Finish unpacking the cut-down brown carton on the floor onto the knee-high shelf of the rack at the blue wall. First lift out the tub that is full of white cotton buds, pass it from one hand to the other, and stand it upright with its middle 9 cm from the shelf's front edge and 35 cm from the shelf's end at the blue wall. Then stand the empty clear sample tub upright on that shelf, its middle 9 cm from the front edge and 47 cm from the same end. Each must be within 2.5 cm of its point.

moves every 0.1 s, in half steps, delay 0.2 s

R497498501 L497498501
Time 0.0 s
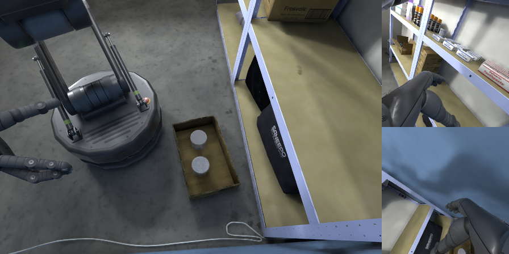C561 R446572287588529537531523408096t515488623i521606624m504606625r487607622l472604602e334597315 L537515359580549466461500408096t515512623i521394624m504394625r487393622l472396602e512468419

hold
L499504502497498503500
L504516501492496510500
L510532501487492519500e515522512
L513548500480490527500e517530517
L513560500473486535500e522540521
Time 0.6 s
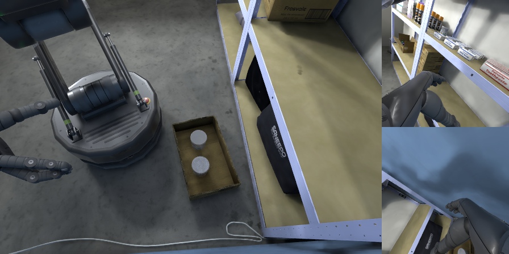C561 R446572287588529537531523408096t515488623i521606624m504606625r487607622l472604602e334597315 L538519359578553466463494407096t515512623i521394624m504394625r487393622l472396602e513471420

L511574498468482542500e529552525
L508586494462476548500e531562526
L505600487457472555500e533574526
L496608480453466562500e534586531
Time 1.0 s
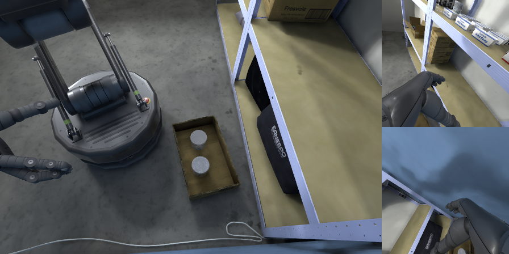C561 R446572287588529537531523408096t515488623i521606624m504606625r487607622l472604602e334596315 L540533358567564462479468408096t515512623i521394624m504394625r487393622l472396602e518480424

L488612473449460567500e532596528
L479616463447454573500e529606525
L472616452446446576500e526618522
L465616441446440581500e520624515
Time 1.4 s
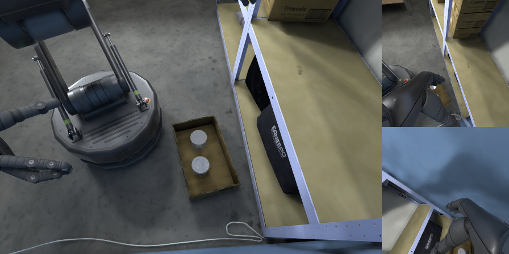C561 R446572287588530537531523408096t515488623i521606624m504606625r487607622l472604602e334596315 L538555353547575454522439424096t515512623i521394624m504394625r487393622l472396602e524497429

L462610434449434584500e512632513
L459602424453430587500e504636506
L459598418458424591500e496644499
L463596413463420593500e488640492
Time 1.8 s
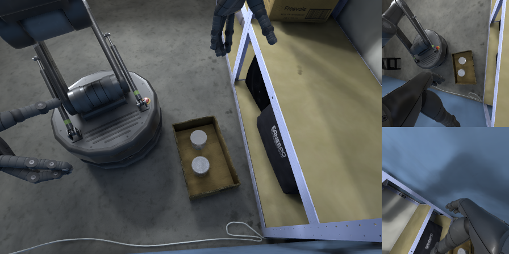C561 R446572287588529537531523408096t515488623i521606624m504606625r487607622l472604602e334597315 L531577340526578443579449467096t515512623i521394624m504394625r487393622l472396602e527521432

L468598408471416596500e478638484
L476608411480410601500e469636479
L487622417491404605500e459632471
L497646429503400607500e453626465
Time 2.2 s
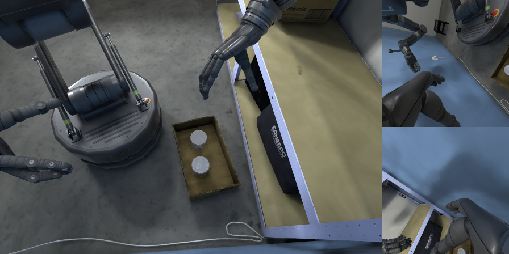C561 R446572287588530537531523408096t515488623i521606624m504606625r487607622l472604602e334596315 L524596323509578438597507524096t515512623i521394624m504394625r487393622l472396602e524548429

L506666447514402600500e450610461
L508680471523408591500e453594460
L506686494529416580500e454578463
L500684513533422569500e458566464
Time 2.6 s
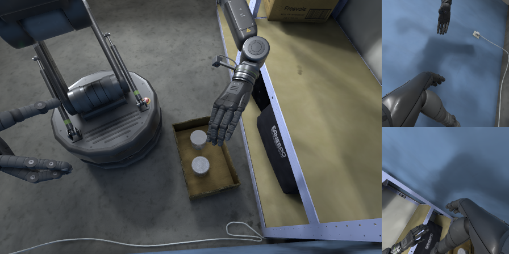C561 R446572287588530537531523408096t515488623i521606624m504606625r487607622l472604602e334596315 L524627312492583445540553574096t515512623i521394624m504394625r487393622l472396602e515569421

L493678527536428559500e459556465
L484666539537436551500e461548467
L479652548538442543500e464542468
L475634548534450535500e468536472
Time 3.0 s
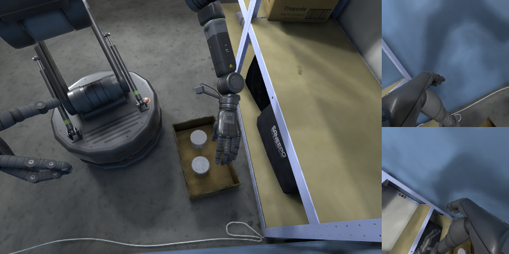C561 R446572287588530537531523408096t515488623i521606624m504606625r487607622l472604602e334597315 L523661317479588458479538590096t515512623i521394624m504394625r487393622l472396602e507581414

L475612546531458528500
L474592544529466521500
L478572539524472515500
L482554532519478511500
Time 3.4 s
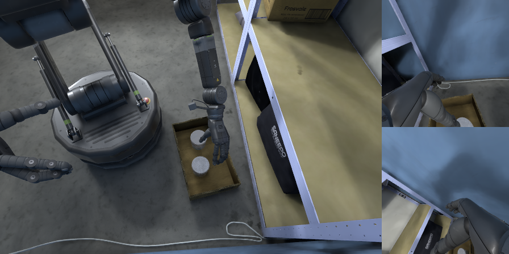C561 R446572287588530537531523408096t515488623i521606624m504606625r487607622l472604602e334597315 L518685326471590469447512584096t515512623i521394624m504394625r487393622l472396602e501587409

L486536523512486508500
L493516513507492505500
L496504505
hold
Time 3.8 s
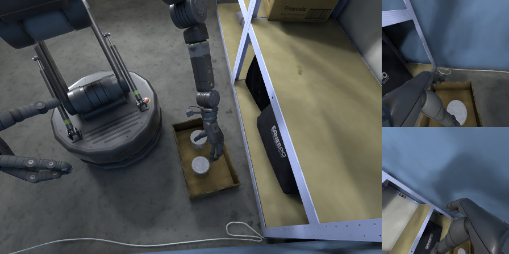C561 R446572287588529537531523408096t515488623i521606624m504606625r487607622l472604602e334597315 L515693331468591475438500578096t515512623i521394624m504394625r487393622l472396602e499589407

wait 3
L498496499
L498494499
hold
hold
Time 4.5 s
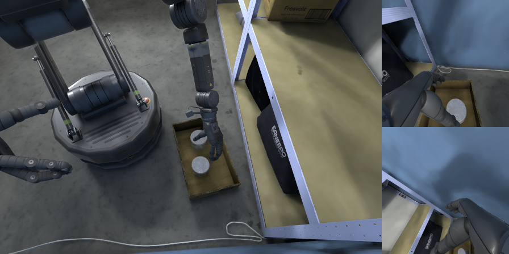C561 R446572287588529537531523408096t515488623i521606624m504606625r487607622l472604602e334597315 L515693331468591475438500578096t515512623i521394624m504394625r487393622l472396602e499589408

hold
R500502500 L499502502
R500516500e511524512 L498518506e504514499
R500538500502500501500e519552517 L495538507502500501500e511534504
R498558499e524574521 L495558509e514552507
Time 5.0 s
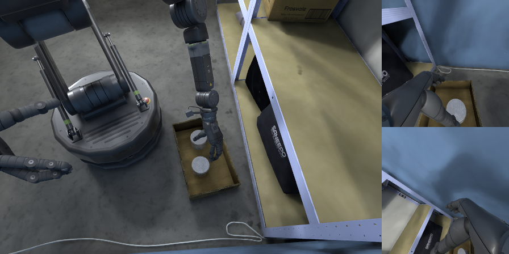C561 R446573287588530537531523408096t515488623i521606624m504606625r487607622l472604602e334597316 L515693331468591475438500578096t515512623i521394624m504394625r487393622l472396602e499590407

R498564499502500501500e521578520 L497562503502500501500e513560505
R498566499502500501500e515574518 L499558502e511560506
R500576500506500502500e509570510 L500548500e511556510
R501586498509500505500e504566506 L501540498e514554515
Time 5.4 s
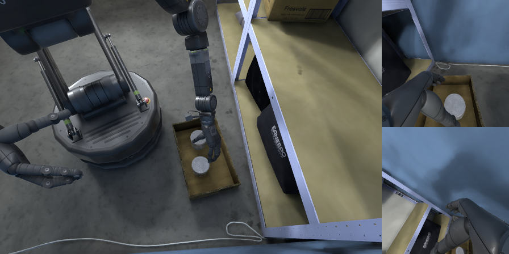C561 R446584287588530538531525408096t515488623i521606624m504606625r487607622l472604602e338612320 L514705333467592477438498578096t515512623i521394624m504394625r487393622l472396602e501601408

R501594498511500506500e501564504 L503534497498500499500e515550518
R499582497509500505500e505566498 L505524493496500499500e515548522
R498548499e507550492 L505506491e514532522
R498514499502500501500 L505494491
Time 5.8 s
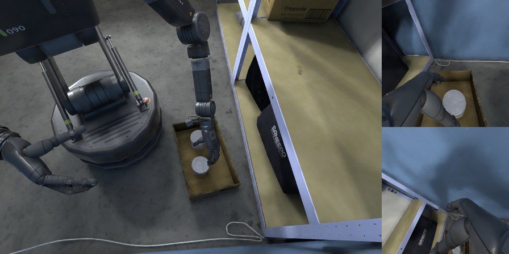C561 R446602286587530539530531410096t515488623i521606624m504606625r487607622l472604602e338624321 L514713332467591476438498578096t515512623i521394624m504394625r487393622l472396602e504610411

hold
L497498501
L495502502500500500500
L497502501
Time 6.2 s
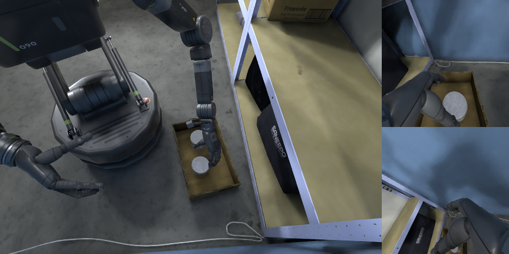C561 R446605286587530540530532410096t515488623i521606624m504606625r487607622l472604602e339627320 L515713331468591475438500578096t515512623i521394624m504394625r487393622l472396602e505612413

L498506499
L494522494
L489542488
L489562483
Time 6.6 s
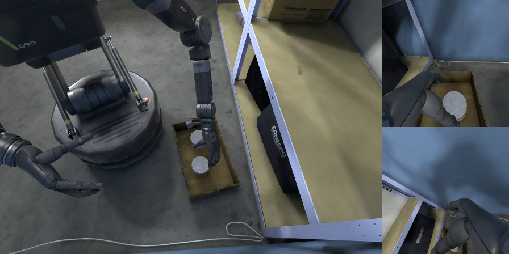C561 R446605286587530540530532410096t515488623i521606624m504606625r487607622l472604602e339627320 L515714331468591475438500578096t515512623i521394624m504394625r487393622l472396602e504613412

R499498502 L491570484
L493570489
L496560494
L499548497
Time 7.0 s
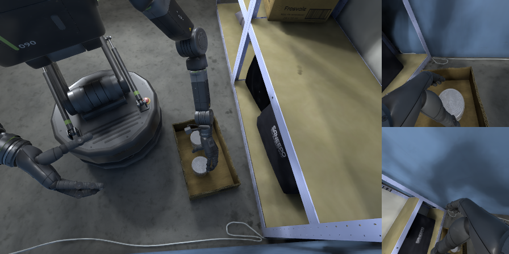C561 R446605286587531540530533410096t515488623i521606624m504606625r487607622l472604602e339627320 L513726328468591475438500578096t515512623i521394624m504394625r487393622l472396602e499620400

L498532499
L500516500
hold
hold
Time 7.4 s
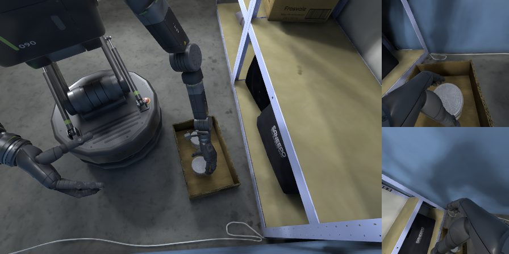C561 R446605286587530540530533410096t515488623i521606624m504606625r487607622l472604602e339628320 L512735327468591475438500578096t515512623i521394624m504394625r487393622l472396602e495624390

hold
L499498502
hold
L499498502
L499498502
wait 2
Lt500499500i500501500m500502500r500502500l500501501
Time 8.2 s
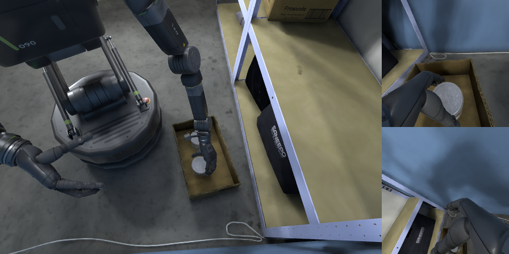C561 R446605286587530540530533410096t515488623i521606624m504606625r487607622l472604602e339627320 L512735327468591475438500578096t515512623i521394624m504394625r487393622l472396602e495624389

Lt500496501i500505501m500505500r500505500l500503502
L500498500t500495501i500506501m500505500r500505500
Lt500492501i500507501m500505500r500505500l500503501
Li500506500m500505500r500505500l500503502
Lt500494500i500499500m500505500r500505500
Lt500501500i500498500m500505500r500505500l500499500
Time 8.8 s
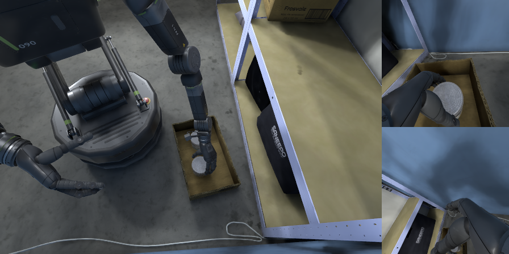C561 R446605286587530540530533410096t515488623i521606624m504606625r487607622l472604602e339627320 L513735327468591475438500578089t515505624i521401625m504400625r488400622l472400604e495624389

Lt500499500i500501500m500501500r500505500l500501501
Lt500493501i500506501m500501500r500504500l501506503
Lt500486502i500508501m500502500r500503500
R498500499 Lt500484502i500508501m500503500
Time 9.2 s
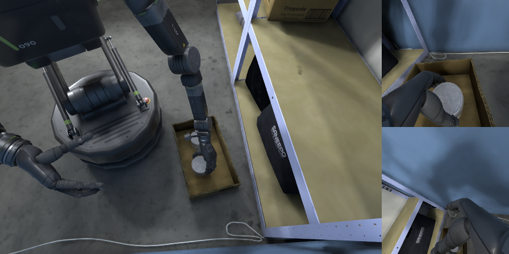C561 R446605286587530540530533410096t515488623i521606624m504606625r487607622l472604602e339627320 L513735327468591475438500578088t515505624i521401625m504403625r488406622l472401605e495624389

R494512500497498501500 L499482502m500504500
R489530500497496503500 L497460501i499509501m500505500
R482552502492494506500 L496432501498502499500t501487501
R478568503489490507500 L491410497498506499500
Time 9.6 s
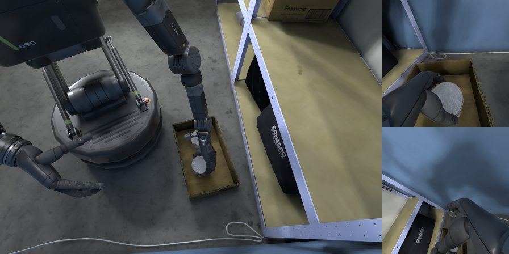C561 R446607286586531540530532410096t515488623i521606624m504606625r487607622l472604602e337627321 L512734328468591475438500578085t515502625i522402625m504402625r488408622l473406608e497623394

R471586503486486510500 L479394495498512499500
R468598501483484511500 L463388489500520500500
R468604501478482514500 L436400482500526500500
R468606501478480515500 L414420474500528500500
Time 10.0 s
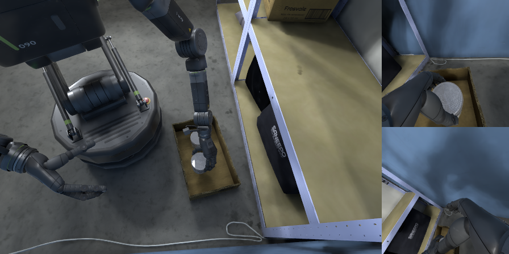C561 R442621287581539544535527410096t515488623i521606624m504606625r487607622l472604602e325622322 L510717327467592476442500581084t515502625i521402625m503403625r488408622l473406608e504614410

R467606503476478515500 L392454471499530502500
R467604503476476515500 L384482468499532502500
R467606503475476517500 L383508465499532502500
R468604501474476519500 L383524465498532499500
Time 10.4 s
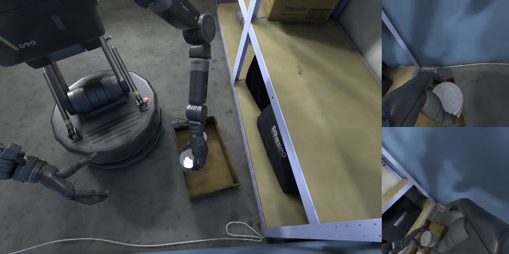C561 R435642287571553547545518413096t515488623i521606624m504606625r487607622l472604602e317616316 L494705323464592483458500591084t515502625i521402625m503403625r488408622l473406608e508611411

R469604504474476519500 L389538467498532499500
R469604504473476518500 L388544469500532500500
R469604504473476516500 L394550469500530500500
R469606504473478516500 L396556470500526500500
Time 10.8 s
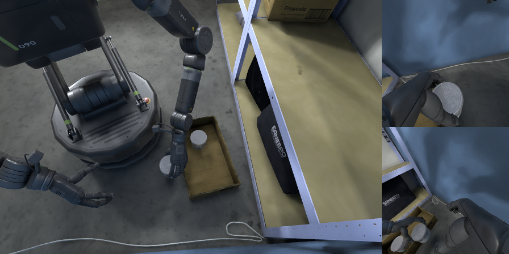C561 R429663288556568547558509419096t515488623i521606624m504606625r487607622l472604602e315613310 L471710317461592491478501598084t515502625i521402625m503403625r488408622l473406608e504617400

R468606506475478517500 L406560473500522500500
R470606507477478517500 L415560477500520500500
R469604504478480515500 L429558479500514500500
R471602505480482514500 L442556484
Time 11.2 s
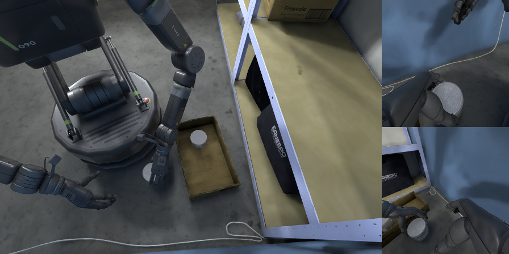C561 R422684288541581542569503427096t515488623i521606624m504606625r487607622l472604602e317613305 L452721311460592498495500600084t515502625i521402625m503403625r488408622l473406608e494624385

R473594505482484510500 L459550490
R475582504484486509500 L473546493
R480566504489490507500 L487536495
R484552503492494506500 L492526497
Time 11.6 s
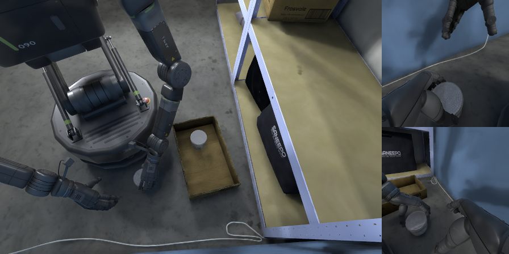C561 R416704289529589536577500436096t515488623i521606624m504606625r487607622l472604602e323616302 L442732309460591500499500600084t515502625i521402625m503403625r488408622l473406608e482628375

R489532500 L498514499
Lt499487501m501504500
hold
hold
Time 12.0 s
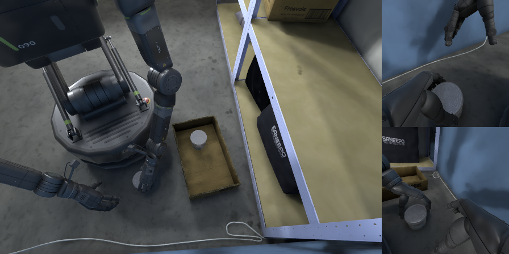C561 R413714289525591532579500439096t515488623i521606624m504606625r487607622l472604602e326617300 L440737308460591500499500600084t516502625i521403625m503403625r488408622l473406608e477629371

hold
hold
R501496503
hold
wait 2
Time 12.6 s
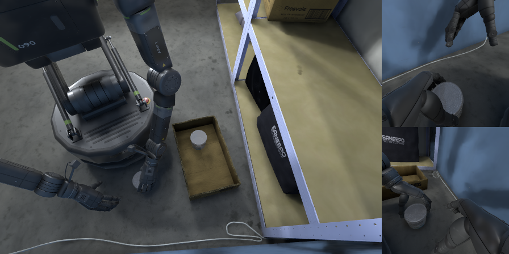C561 R413713289525591532579500439096t515488623i521606624m504606625r487607622l472604602e326617301 L440737308460591500499500600085t515503624i521403625m504403625r488408622l473406608e477629371

Lt499492501i499505501m501502500
L501498503t500499500i500501500m500501500
Lt500501500i500499500m500499500r500499500l500499500
Lt500501500i500499500m500498500r500498500l500498499
L499496502t500502500i500498500m500498500r500497500l500498499
L499492502t500502500i500498500m500497500r500497500l500497499
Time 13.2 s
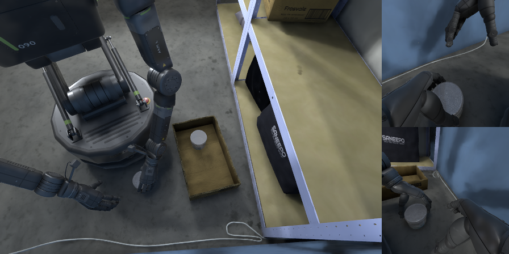C561 R413713289525591532579500439096t515488623i521606624m504606625r487607622l472604602e326617301 L440737308460592500499500600088t516505624i521401625m504402625r488407622l473406608e477629371

L501478503t500504500i500497500m500495500r500492500l499492496
L505462504i500497500m500496500r500491500l499493497
L513440507500494500500l499494497
R501498503 L522426510499486502500
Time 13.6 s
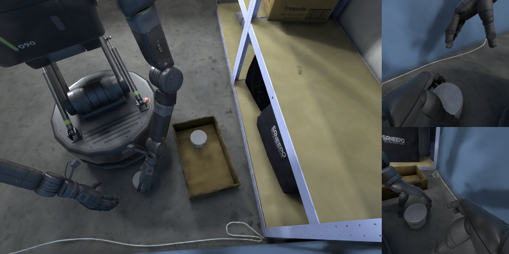C561 R413713289525591532579500439096t515488623i521606624m504606625r487607622l472604602e326617301 L441734308460592500499500600096t515509624i521397625m504397625r488399622l472400605e481629375

R512500508 L539418516499474502500
R528502518 L552418520499466502500i500501500
R543506528503498499500 L561424526499462502500
R556510534 L563430526497460501500
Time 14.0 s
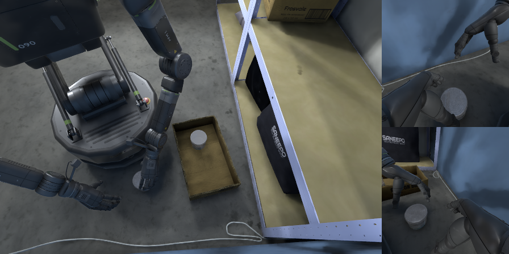C561 R416714291525591532579500439096t515488623i521606624m504606625r487607622l472604602e327619302 L447719311460591494485500599096t515509624i521397625m504397625r488397622l472398604e487627394

R565510538503500499500 L562436528497460501500
R573512547503500497500 L562436530499460502500
R568512543503500497500 L562436530499462502500
R560512536 L558440529500466500500
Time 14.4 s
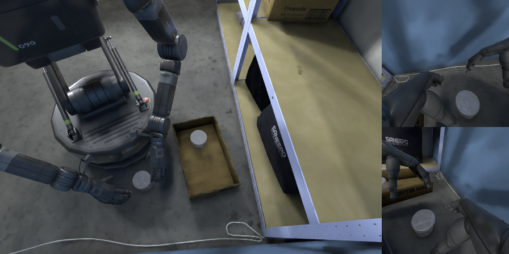C561 R427716298526590535579500439096t515488623i521606624m504606625r487607622l472604602e336624309 L459706315462591483460500592096t515509624i521397625m504397625r488397622l472398604e481624413

R544516526 L550448526500474500500
R529520519500500500500 L540456520500482500500
R516516510 L524472510500490500500
hold
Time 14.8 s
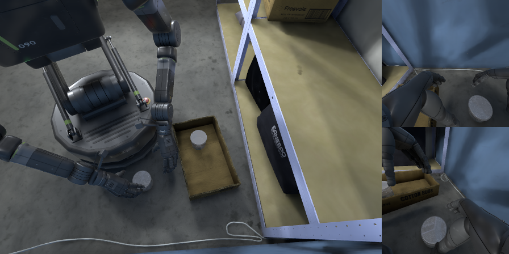C561 R437720304527590536580500440096t515488623i521606624m504606625r487607622l472604602e345628313 L470695320465591476443500582096t515509624i521397625m504397625r488397622l472398604e477620423

R502500501501500498500 L500496500
hold
hold
hold
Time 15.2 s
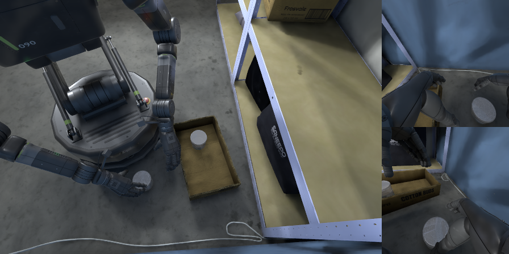C561 R438721304527589536580500439096t515488623i521606624m504606625r487607622l472604602e346628312 L471695321466591476442500582096t515509624i521397625m504397625r488397622l472398604e477619424

hold
R507516509
R515538518
R517558523
R513564517
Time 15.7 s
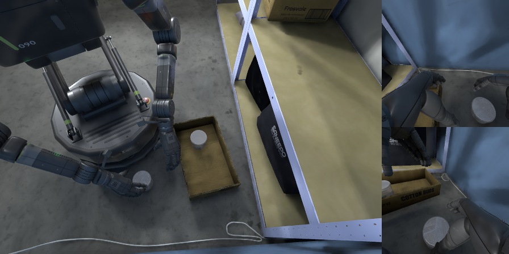C561 R439724306527589536580500440096t515488623i521606624m504606625r487607622l472604602e349629311 L471695321466591476442500582096t515509624i521397625m504397625r488397622l472398604e477619424

R506558506
R502544501
R499524497
hold
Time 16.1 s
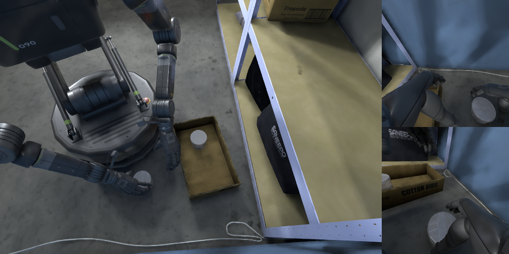C561 R441735308528589536580500440096t515488623i521606624m504606625r487607622l472604602e364629307 L471695321466591476442500582096t515509624i521397625m504397625r488397622l472398604e477619424

hold
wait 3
R498500499
hold
hold
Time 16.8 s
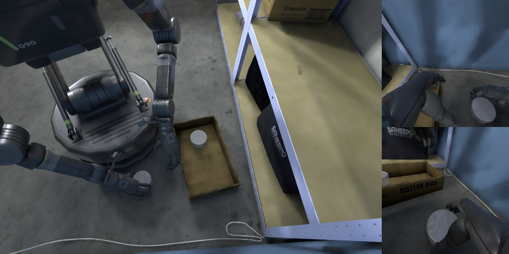C561 R441736308527589536580500440096t515488623i521606624m504606625r487607622l472604602e366629306 L471695321466591476442500582096t515509624i521397625m504397625r488397622l472398604e477619424

hold
Rt500502501i500498501m500497500r500497500l500498501
Rt500505501i500495501m500495500r500495500l500497502
Rt500504501m500495500r500495500
Rt500506501i500494500m500495500r500495500
Rt500506500i500495500m500495500r500495500l500497502
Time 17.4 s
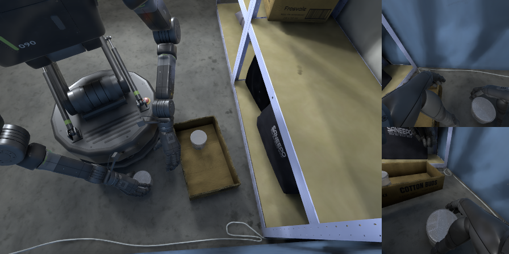C561 R440736308527589536580500439096t515491624i521602625m504603625r488603622l472602603e366629306 L471695321466591476442500582096t515509624i521397625m504397625r488397622l472398604e477619424

Ri500495500m500495500r500495500l500496502
Rt500499500i500500501m500495500r500495500
Rm500495500r500495500
Rt500507501i500496500m500500501r500495500l501495502
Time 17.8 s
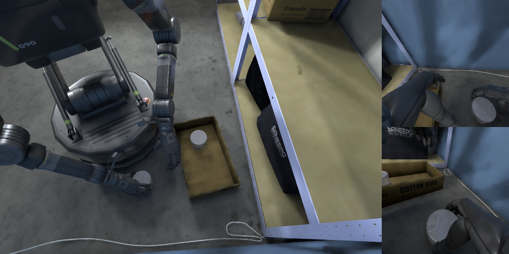C561 R440737308527589536580500440087t515495624i521598625m504597625r488597622l472598605e366629306 L471695321466591476442500582096t515509624i521397625m504397625r488397622l472398604e477619424

Rt500515501i500493500
Rt500519501i500492500m500499500
Ri500491501m500496499
R499494502t501513501i499489501m500494499
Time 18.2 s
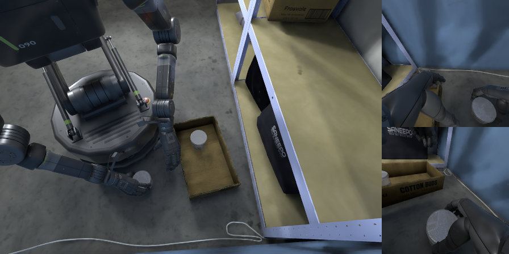C561 R440737308527589536580500440085t515498624i521598625m504598626r488591622l473594607e366629306 L471695321466591476442500582096t515509624i521397625m504397625r488397622l472398604e477619424

R501478503i499488502
R503456503m500495500
R514428503500500500500
R524408504 L501498503
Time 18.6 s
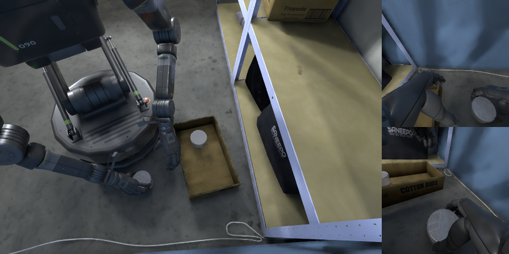C561 R440735308527589536580500440084t515498624i521598625m504597625r488591622l473593608e361629308 L471695321466591476442500582096t515509624i521397625m504397625r488397622l472398604e477619424

R539396503500496500500e454504564 L514496513497496501500
R554392502500492500500e482502545 L528496529494490504500
R572396506499490497500e510504525 L546496546489484507500
R583402512501490498500 L558498558487478508500
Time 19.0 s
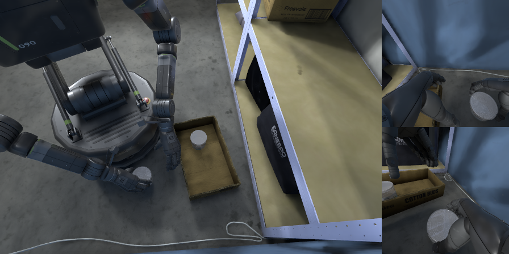C561 R446718309526589537581501441084t515498624i521598625m504597625r488591622l473593608e351630319 L473694322466590474441500581096t515509624i521397625m504397625r488397622l472398604e477618426

R590410515500488500500 L567496568484474509500
R595414514500486500500 L569494571482470510500
R596418517500486500500 L567490568481468512500
R598420517501486498500 L567486562481466512500
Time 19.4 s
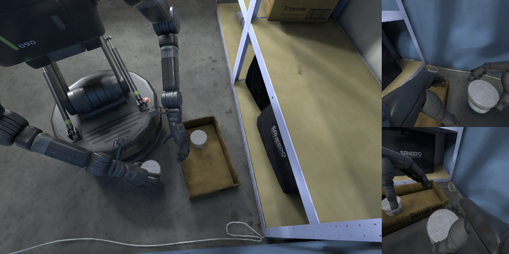C561 R461700311523589538585501447084t515498624i521598625m504597625r488591622l473593608e359631322 L484694332465585461430503571096t515509624i521397625m504397625r488397622l472398604e475612435

R598418515501484498500 L566478553481466512500
R598418515501484498500e585488462 L566472546481466512500
R598418517500484500500e585480439 L567460534479466512500
R596418517500486500500e588468418 L566448523479466512500
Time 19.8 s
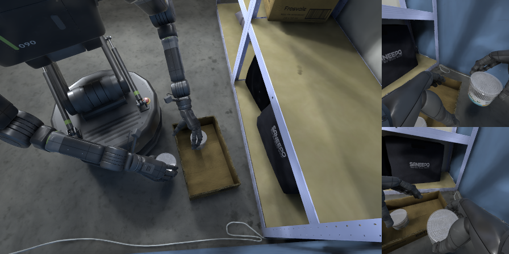C561 R480685314520589541590500456084t515498624i521598625m504597625r488591622l473593608e374631318 L497691343469576444416505553096t515509624i521397625m504397625r488397622l472398604e471607441

R594418516500488500500e592456412 L563436507481468512500
R590420515501488498500e592446418 L557430494482470510500
R583428512501490498500e590442432 L549430481484472509500
R574434511501492498500e583440444 L539434473487474508500
